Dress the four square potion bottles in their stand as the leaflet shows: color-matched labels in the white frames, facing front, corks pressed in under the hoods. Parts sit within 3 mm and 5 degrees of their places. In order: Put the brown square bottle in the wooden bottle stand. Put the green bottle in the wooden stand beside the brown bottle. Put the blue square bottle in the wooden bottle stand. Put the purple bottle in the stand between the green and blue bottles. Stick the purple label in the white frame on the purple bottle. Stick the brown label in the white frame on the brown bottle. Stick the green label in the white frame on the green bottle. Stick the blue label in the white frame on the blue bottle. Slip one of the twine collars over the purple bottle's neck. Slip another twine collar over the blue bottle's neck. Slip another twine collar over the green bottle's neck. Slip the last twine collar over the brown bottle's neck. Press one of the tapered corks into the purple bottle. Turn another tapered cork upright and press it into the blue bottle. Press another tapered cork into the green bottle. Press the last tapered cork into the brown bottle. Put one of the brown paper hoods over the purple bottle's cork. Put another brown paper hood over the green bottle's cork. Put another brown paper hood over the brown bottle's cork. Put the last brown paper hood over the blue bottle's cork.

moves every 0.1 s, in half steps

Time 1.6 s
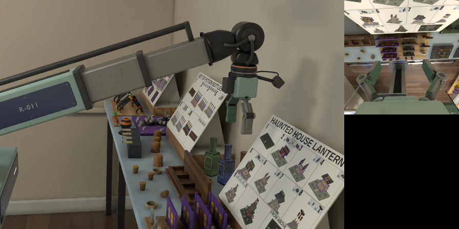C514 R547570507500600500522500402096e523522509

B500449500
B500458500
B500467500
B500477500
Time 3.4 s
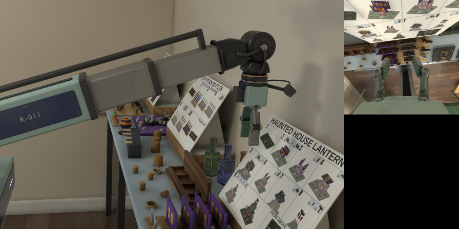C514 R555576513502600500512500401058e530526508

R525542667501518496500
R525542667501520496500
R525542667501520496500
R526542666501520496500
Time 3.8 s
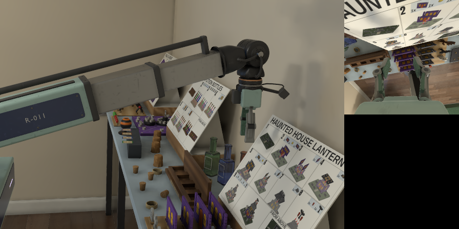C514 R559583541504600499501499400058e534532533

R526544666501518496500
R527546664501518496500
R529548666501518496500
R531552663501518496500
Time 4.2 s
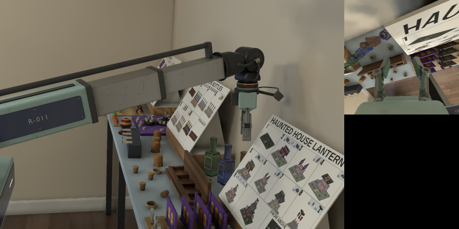C514 R563590568506600499490499400058e538539558

R534556660501516496500
R534566651500516494500
R533572637500514494500
R525570603501510496500
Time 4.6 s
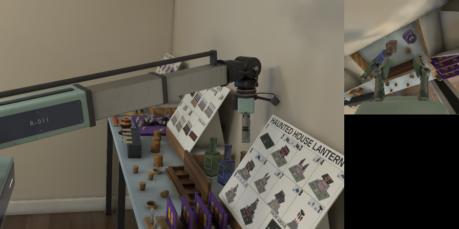C514 R568601594509600497481499402058e543547581

R516558566
R507538531501502499500
hold
hold
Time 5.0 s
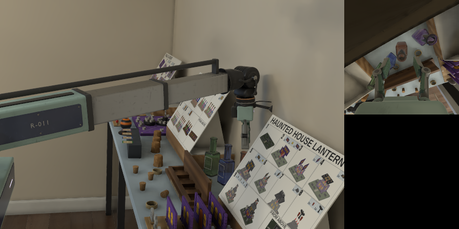C514 R570608602510599498478500402058e544554589

hold
hold
R500512500
R500526500
R500552500
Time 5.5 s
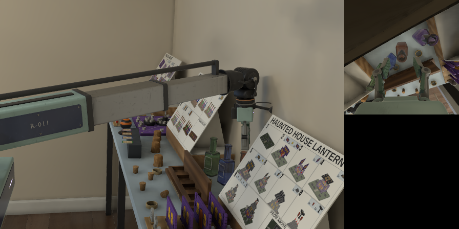C514 R570610602510599498478500402058e544556589

R500572500
R501584499
R501586499
R500582497
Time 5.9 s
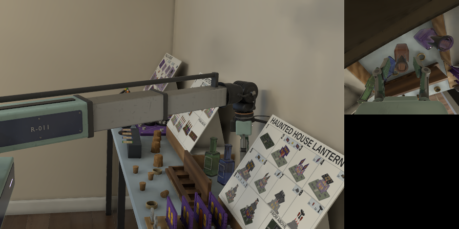C514 R571623602510599498479500402058e544567589

R500572500
R500554500
R500536500
R500520500
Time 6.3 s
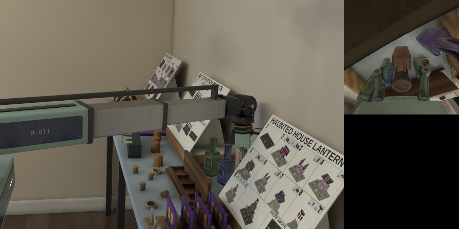C514 R571633602510599498479500402058e544576589

hold
R500502500
hold
hold
R500500500500502500472
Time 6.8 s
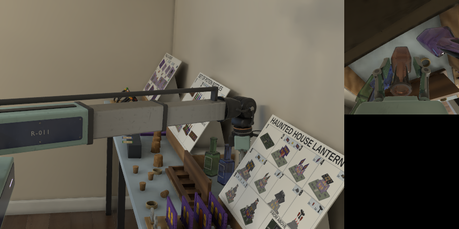C514 R570634602510599498478500402058e544577589

hold
hold
R500500500500500500500
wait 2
R497490500
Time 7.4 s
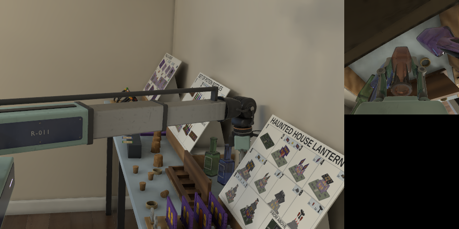C514 R570634602510599498478500402045e544577589

R497474500
R479448500500496503500
R449420500502490507500
R412404505502484510500
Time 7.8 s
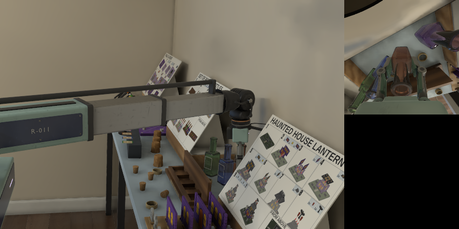C514 R566625602508600498481500402045e542571589

R383400513504478514500
R368410527502476515500
R361424542501472517500
R359442556499472516500
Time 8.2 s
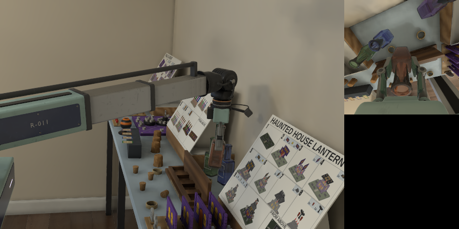C514 R545611606500600500495500400045e527557590

R355460569501470514500
R363486581500470508500
R375514589500470500500
R400548593501472490500
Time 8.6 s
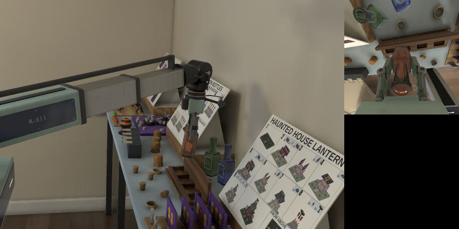C514 R522609619497600499512500401045e509554600

R436582593503476479500
R467592575506484476500
R487582553505490480500
R497556527
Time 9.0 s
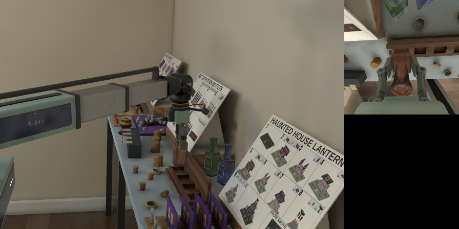C514 R516623631509600502521500402045e496566611

R501528511503498494500
hold
hold
hold
R500504500
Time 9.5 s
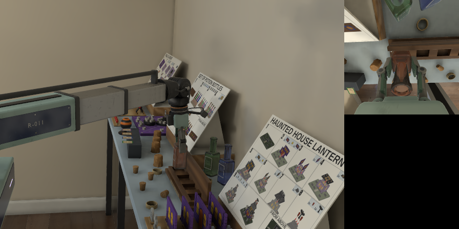C514 R516625632510599503522500402045e495569611

R503510500
R503520500
R503526500
R500526500
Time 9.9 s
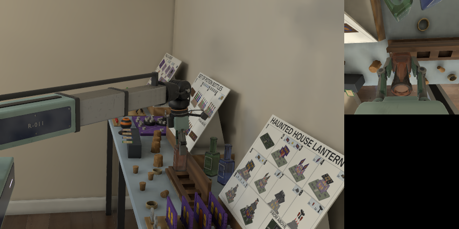C514 R517628632510599503522500402045e495572611

R500520500
hold
hold
hold
R500502500500500500513
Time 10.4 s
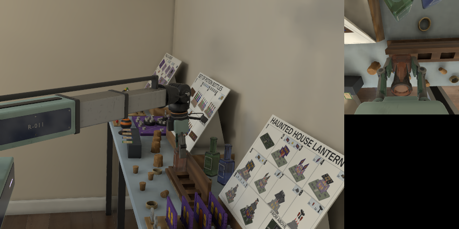C514 R517630632510599503522500402045e495574611

hold
hold
hold
hold
hold
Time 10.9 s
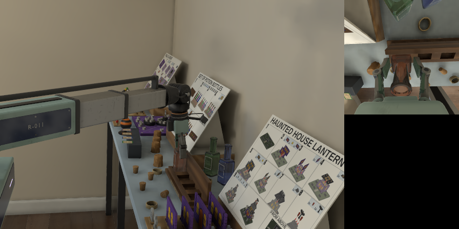C514 R517631632510599503522500402059e495574611

R500480500
R503460500500498500500
R517446505499494501500
R542442510499488501500
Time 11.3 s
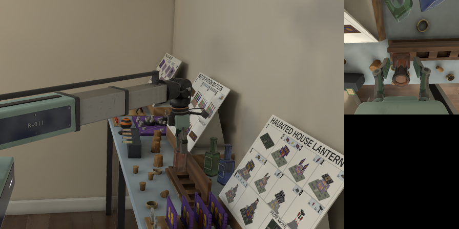C514 R518624632510599502523500403059e496570611

R579440523497470506500
R611434529498452509500
R628426531495436512500
R626424527494430513500
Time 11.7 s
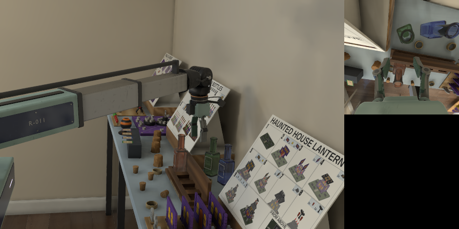C514 R535614637504600502548500412059e512560617

R602446521493438510500
R575472516495452506500
R543496509497472503500
hold
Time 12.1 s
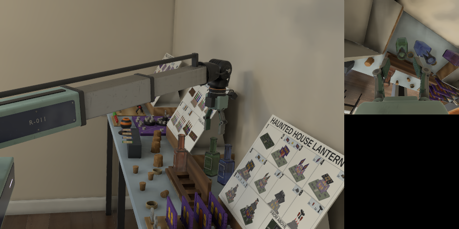C514 R547609640500600500569500428059e529554622

hold
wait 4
R499500501
hold
hold
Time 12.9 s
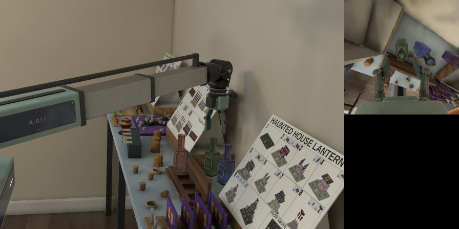C514 R547609640500600500570500428059e530554622

R500512500
R500526500
R500552500
R499572501500498500500
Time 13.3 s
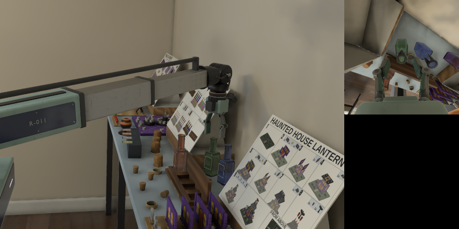C514 R547614640500600500570500428059e530557622

R499586501
R499588501
R500582500
R500570500
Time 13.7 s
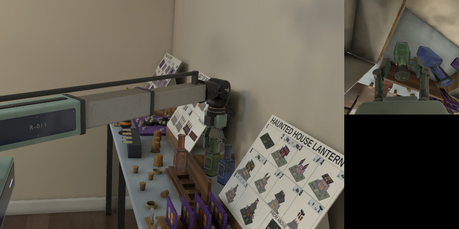C514 R547628640500600500570500429059e530570622

R500554500
R500536500
R500520500
hold
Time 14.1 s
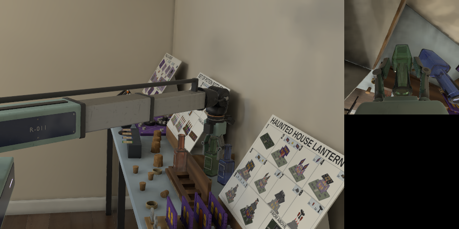C514 R547634640500600500570500429059e530576622

R500502500
hold
hold
R500500500500500500472
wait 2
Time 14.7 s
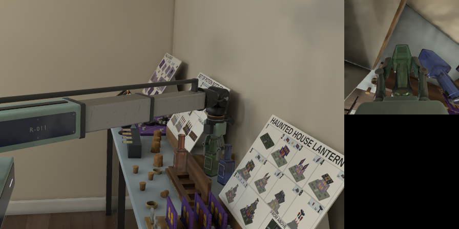C514 R547634640500600500570500429046e530577622

hold
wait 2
R500490500
R499474499
R494442486499506501500
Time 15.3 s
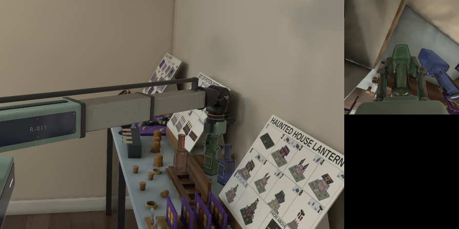C514 R547632640500600500570500429045e530576622

R483408466497514503500
R467384441496524504500
R448378421493534507500
R423394409492540512500
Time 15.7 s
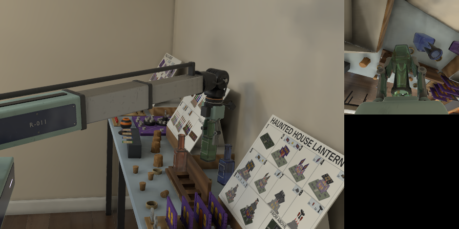C514 R541614631497600498560500420045e526561616

R400420405491546516500
R388458413491548516500
R388500424493548510500
R412544445497542500500
